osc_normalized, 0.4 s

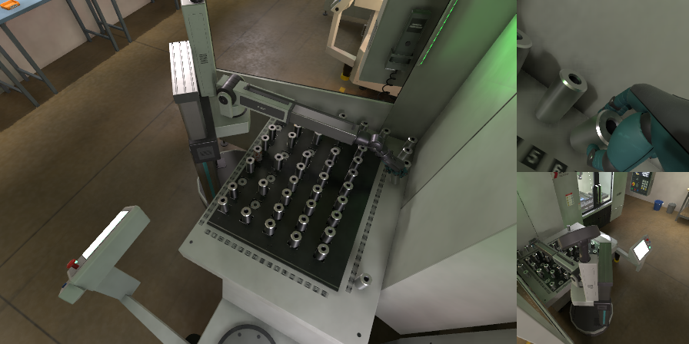R 803 -584 58, 18 -17 -97, 71 -66 24, 42, tips 16 26 121, 24 84 123, 6 83 122, -8 28 66, -17 31 57. Base. Camera -73 -1179 1216, 13 55 -83, 97 -23 0

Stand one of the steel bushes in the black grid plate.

[-0.105, 0.100, 0.016, 0.174, 0.186, -0.002, 0.00, -0.004, -0.099, 0.029, 0.002, 0.063, -0.002, 0.003, 0.057, 0.012, 0.001, 0.008, -0.014, 0.000, 0.000, 0.000, 0.000, 0.000, 0.000]
